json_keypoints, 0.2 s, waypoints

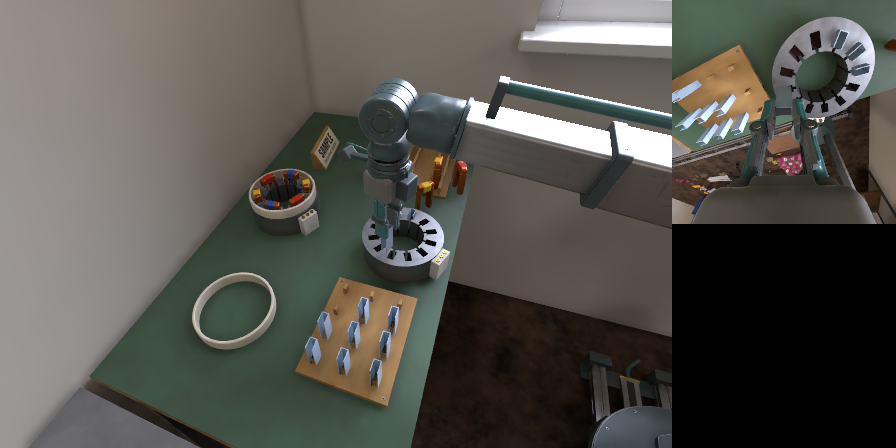R 795 -21 140, 0 0 -100, -34 -94 0, 20. Base. Camera 664 434 620, 33 -63 -70, -92 -38 -9
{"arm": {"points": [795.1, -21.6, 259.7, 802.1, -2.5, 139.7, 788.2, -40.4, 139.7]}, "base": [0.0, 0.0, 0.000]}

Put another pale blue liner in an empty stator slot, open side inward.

{"arm": {"points": [747.0, -134.3, 255.7, 756.3, -120.2, 135.6, 736.7, -148.7, 135.8]}, "base": [-0.1, 0.4, 0.000]}
